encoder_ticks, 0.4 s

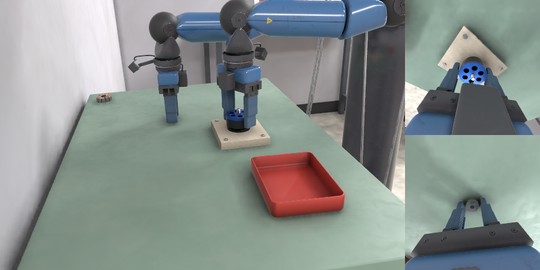R joints 26 -2 97 0 -96 -155, 392 -368 14, 0 0 -100, -77 -63 0, 37. L joints -51 21 73 0 -94 37, 385 -161 44, 0 0 -100, -23 -97 0, 59. Torso joints 801. Base. Camera 1083 309 376, -70 -59 -40, -62 78 -6
2343,2030,3157,2047,958,280,37,1468,2289,2881,2048,974,2474,59,801,0,0,2048

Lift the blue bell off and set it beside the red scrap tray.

2342,2030,3158,2046,958,282,38,1470,2288,2884,2048,971,2472,47,801,0,0,2048
